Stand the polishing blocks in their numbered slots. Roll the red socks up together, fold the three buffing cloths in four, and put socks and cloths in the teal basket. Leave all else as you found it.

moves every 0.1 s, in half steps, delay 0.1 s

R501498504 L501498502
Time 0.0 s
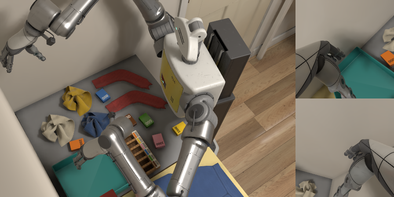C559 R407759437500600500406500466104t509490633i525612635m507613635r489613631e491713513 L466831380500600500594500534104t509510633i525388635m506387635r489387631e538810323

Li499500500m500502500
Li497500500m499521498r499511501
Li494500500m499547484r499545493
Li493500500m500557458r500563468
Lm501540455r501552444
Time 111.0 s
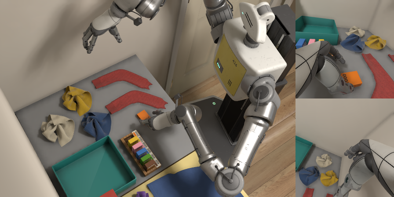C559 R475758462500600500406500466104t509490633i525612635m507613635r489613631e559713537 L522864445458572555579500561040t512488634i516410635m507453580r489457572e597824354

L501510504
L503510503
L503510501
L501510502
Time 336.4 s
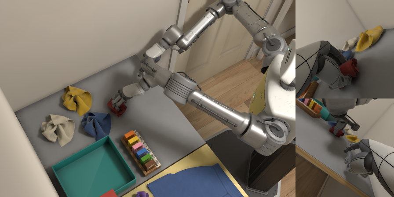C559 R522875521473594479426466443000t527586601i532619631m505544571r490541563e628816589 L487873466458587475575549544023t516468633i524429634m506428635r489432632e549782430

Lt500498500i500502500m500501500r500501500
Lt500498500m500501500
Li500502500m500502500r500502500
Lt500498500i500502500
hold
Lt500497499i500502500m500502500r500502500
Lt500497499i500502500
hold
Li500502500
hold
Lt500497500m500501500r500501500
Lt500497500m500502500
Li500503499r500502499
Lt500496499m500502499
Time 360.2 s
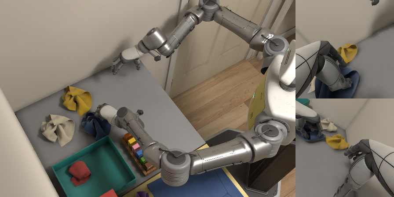C559 R495849499486599496404486475104t509490633i525612635m506612636r489613631e594806566 L469871449465590524575543449019t515474634i517424635m507453580r489457571e543794357

L501500502t501497500i500504500m500500501
L501498502504500505500
L501500502504500505500t501496500i500505500
L501502502504500507500t500498500i500502500e499540492
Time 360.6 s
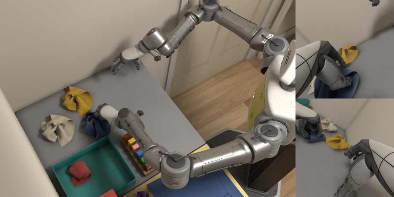C559 R495849499486599496404486475104t509490633i525612635m506612636r489613631e594806566 L469872449462589527573546450014t515471634i517427635m507453580r489456571e543797355

L501502502504500507500t500494499i500507499m500500498r500500498e502544489
L502502499505500509500t500499500i499502500m500500499r500501500e506546485
L500500500504500507500t501497500i500504500m500500501
L501498502504500505500i500503501m500500501e504534492
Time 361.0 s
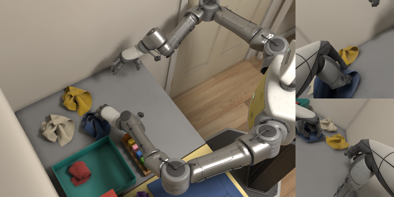C559 R495849499486599496404486475104t509490633i525612635m506612636r489613631e594806566 L468872449458586529571552452008t516467634i516432635m507453579r489457571e544805352

Lt500497500i500505500e502532499
L503502501501500504500t500497501
Lt501497501i501504500
L502502499503500503500t501496500
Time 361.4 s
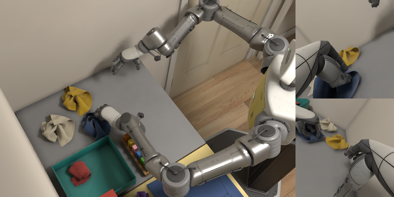C559 R495849499486599496404486475104t509490633i525612635m506612636r489613631e594806566 L468873450456584530570554452003t516464634i517437636m507453580r489457571e545810350

Lt501495499i501505499e502522499
Lt501489496i502512496m500500497r500499498
Lt501486495i502515494r500500497
Lt501489496i502511496m500500496r500500497
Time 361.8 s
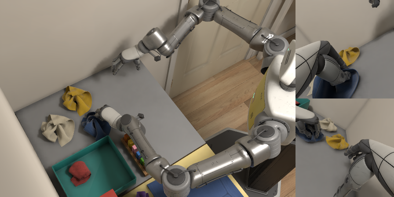C559 R495849499486599496404486475104t509490633i525612635m506612636r489613631e594806566 L467873449455584531569555453000t517459633i518443635m507453578r489456570e546813349

Lt501486495i502513494m500500497r500500497
Lt501486495i502514494m500500497r500500497
Lt501486495m500500497r500500497
Lt501486495m500500497r500499497
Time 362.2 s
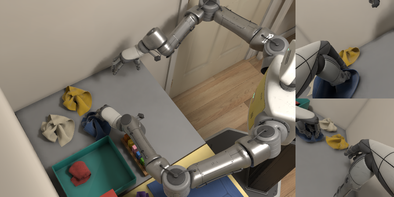C559 R495849499486599496404486475104t509490633i525612635m506612636r489613631e594806566 L468873450455583532569555453000t517458633i518443634m507453575r489457566e546813349

Lt501486495m500500497r500499497
Lt501486495m500500497r500499497
Lt501486495m500500497
Lt501486495m500500497r500499498
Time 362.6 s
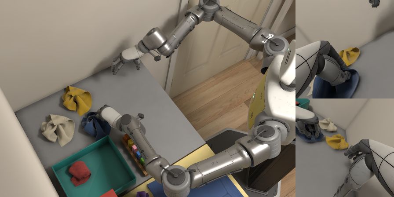C559 R495849499486599496404486475104t509490633i525612635m506612636r489613631e594806566 L468873450455583531569555453000t517458633i518443634m507453571r489455562e546813349

Lt501486495m500499498
Lt501486495m500499498r500498499
Lt501486495
Lt501486495
Lt501486495
R505498503 L504490501497498499500t501486495
R511496507 L505474503496496495500t501486495e496480506
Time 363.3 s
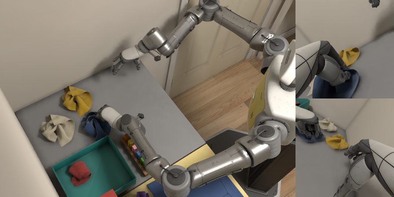C559 R495849499486599496404486475104t509490633i525612635m506612636r489613631e594806566 L468873450455583532569555453000t517458633i518443634m507452568r489453560e546813349

R517496513500502500500 L504452505492494490500t501486495e491456516
R523494518 L503436508490492484500t501486495
R526494521500502500500 L503426509487492481500t501486495
R527496523500504500500 L504424507487492479500t501486495
